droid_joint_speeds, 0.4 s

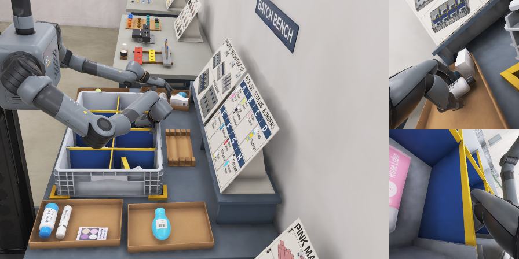R joints 51 23 -60 84 92 -73 -101, 481 84 25, 18 29 -94, -87 50 -2, 27, tips 16 23 124, 25 66 125, 6 66 125, -14 59 121. L joints -7 51 -11 97 22 -28 32, 573 451 31, 30 2 -95, -95 -7 -30, 44, tips 17 -16 124, 26 -77 125, 6 -76 125, -15 -77 121. Torso joints 644. Base. Camera 464 -1372 972, 14 84 -52, 99 -11 9

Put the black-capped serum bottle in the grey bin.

[0.02, 0.04, 0.03, 0.08, 0.01, -0.03, 0.07, 0.65, -0.001, -0.016, 0.001, 0.000, 0.015, 0.000, 0.000, 0.015, 0.001, 0.001, 0.008, 0.000, -0.01, 0.00, 0.00, 0.00, 0.00, 0.00, 0.00, 0.82, 0.005, -0.066, -0.018, -0.002, 0.034, -0.008, 0.000, 0.013, -0.006, -0.001, 0.008, 0.000, 0.000, 0.000, 0.000, 0.000]
